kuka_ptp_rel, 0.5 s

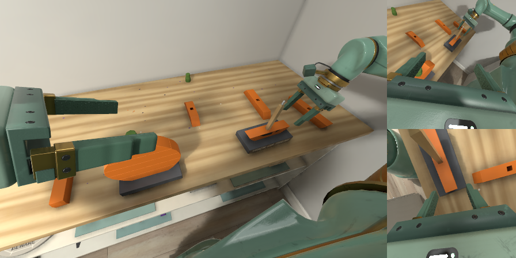R joints 92 106 -86 108 -95 91 -102, 352 -498 95, 12 35 -93, 96 -29 1, 64. L joints 88 36 -47 143 107 -76 -118, 342 -12 311, 14 -86 -50, -94 -28 22, 110. Torso joints 232. Base. Camera 181 -34 460, 56 -28 -78, -45 -89 0

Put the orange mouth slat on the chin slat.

R: PTP_REL {A1 3.41, A2 3.87, A3 -0.06, A4 -3.42, A5 -0.86, A6 -1.21, A7 13.24}
